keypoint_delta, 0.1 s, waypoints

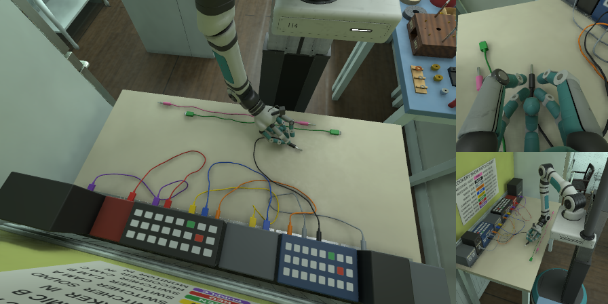R 170 705 371, 67 58 -47, -72 66 -21, 25, tips 0 -28 146, 27 -9 147, 7 10 146, 12 -17 93, -11 -4 147. Base. Camera 735, -6 91 41, 100 7 0

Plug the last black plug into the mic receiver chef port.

R507516495500500500500500500t500500500i500500499m501501500r500500500l500500500 B500500500
